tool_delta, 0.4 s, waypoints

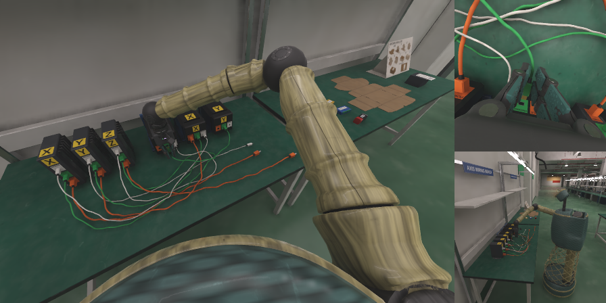R -283 596 552, 0 100 2, -88 1 -47, 15. Base. Head -8 47. Camera 678, 0 73 68, 100 0 0

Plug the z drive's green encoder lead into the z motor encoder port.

R487500510500499500485 B500500500
